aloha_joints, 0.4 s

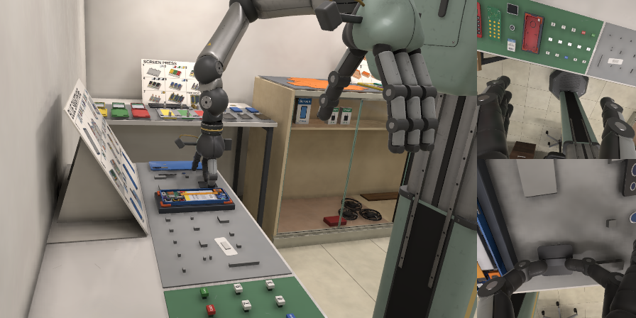R joints 81 73 -123 113 -51 -18 -134, 351 -397 871, 0 0 -100, -20 -98 0, 22, tips 0 -21 129, 23 103 129, 0 19 131, -23 103 129. L joints 138 40 -126 131 -65 24 -95, 408 197 1191, 0 0 -100, 0 -100 0, 126, tips 0 76 145, 23 -74 147, 0 -74 147, -23 -74 147. Torso joints 879. Base. Camera 769 556 1282, -45 -84 -30, -89 44 9
[2.401, 0.703, -2.203, 2.291, -1.140, 0.427, -1.659, 1.00, 0.000, 0.076, 0.145, 0.023, -0.074, 0.147, 0.000, -0.074, 0.147, -0.023, -0.074, 0.147, 1.408, 1.272, -2.148, 1.969, -0.887, -0.311, -2.339, 0.17, 0.000, -0.021, 0.129, 0.023, 0.103, 0.129, 0.000, 0.019, 0.131, -0.023, 0.103, 0.129, 0.879, 0.000, 0.000, 0.000]

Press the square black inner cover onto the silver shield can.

[2.401, 0.703, -2.203, 2.291, -1.140, 0.427, -1.659, 1.00, 0.000, 0.076, 0.145, 0.023, -0.074, 0.147, 0.000, -0.074, 0.147, -0.023, -0.074, 0.147, 1.407, 1.271, -2.148, 1.968, -0.885, -0.310, -2.340, 0.05, 0.000, -0.019, 0.128, 0.023, 0.096, 0.135, 0.000, 0.013, 0.128, -0.023, 0.097, 0.134, 0.879, 0.000, 0.000, 0.000]
